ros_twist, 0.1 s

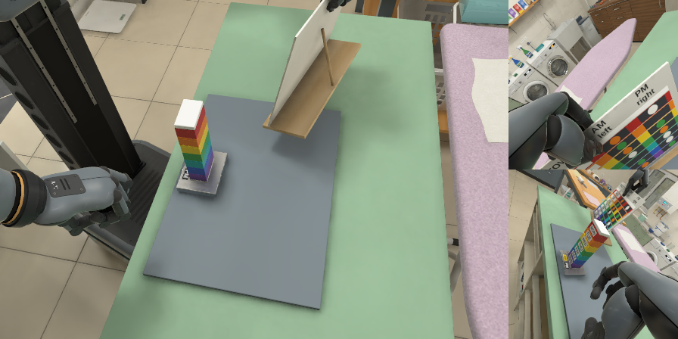R 461 -297 155, 1 -1 -100, 41 91 0, 14, tips 18 25 108, 26 68 109, 6 44 75, -13 40 67. L 587 178 278, -12 0 -99, -99 1 12, 0, tips 17 -40 123, 24 -54 125, 6 -53 124, -14 -42 57. Base. Camera 800 -403 674, -30 46 -83, 86 52 -2

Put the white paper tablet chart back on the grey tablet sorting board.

right_twist: {linear: {x: 0.000, y: 0.000, z: 0.000}, angular: {x: 0.00, y: 0.00, z: 0.00}}
right_gripper: {position: 0.015}
right_thumb: {thumb_x: 0.000, thumb_y: 0.000, thumb_z: 0.000}
right_index: {index_x: 0.000, index_y: 0.000, index_z: 0.000}
right_middle: {middle_x: 0.000, middle_y: 0.000, middle_z: 0.000}
right_ring: {ring_x: 0.000, ring_y: 0.000, ring_z: 0.000}
left_twist: {linear: {x: 0.019, y: -0.228, z: -0.028}, angular: {x: 0.00, y: 0.01, z: 0.72}}
left_gripper: {position: 0.000}
left_thumb: {thumb_x: 0.000, thumb_y: 0.000, thumb_z: 0.000}
left_index: {index_x: 0.000, index_y: 0.000, index_z: 0.000}
left_middle: {middle_x: 0.000, middle_y: 0.000, middle_z: 0.000}
left_ring: {ring_x: 0.000, ring_y: 0.000, ring_z: 0.000}
cmd_vel: {linear: {x: 0.000, y: 0.000}, angular: {z: 0.00}}
